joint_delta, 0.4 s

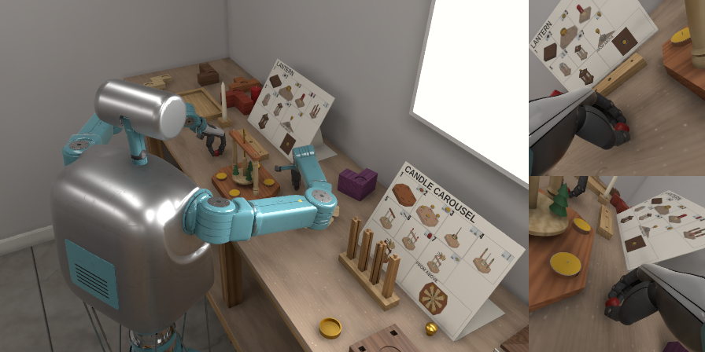R joints 80 35 -78 78 -113 53 -166, 629 -162 16, 0 0 -100, 86 51 0, 13, tips 16 33 124, 24 61 125, 6 61 125. L joints 91 39 -97 75 73 -44 25, 646 214 18, 0 0 -100, -94 34 0, 13, tips 16 -32 125, 24 -59 126, 7 -60 126. Torso joints 300. Base. Camera -625 -818 1084, 68 43 -59, 54 -84 0

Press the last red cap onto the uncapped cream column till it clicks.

R517505505512509520503488t501513496i499494498m500493497 L519505502511511483498487t501490497i499504498m499507497 B500500500
